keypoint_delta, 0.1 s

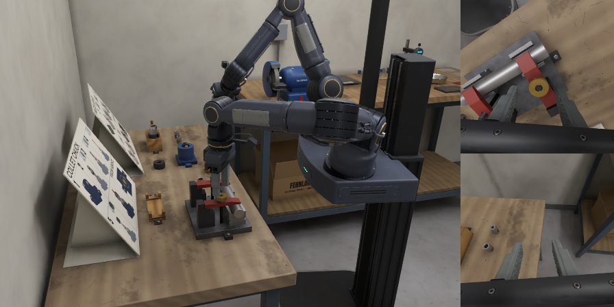R -48 496 1694, -31 68 66, 90 0 43, 42. L -28 554 1032, 0 100 0, -36 0 -93, 55. Base. Camera 1542, 0 40 92, 100 0 0

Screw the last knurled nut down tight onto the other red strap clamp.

R512499534514501511518501500 L497485518510500497491500503 B500500500
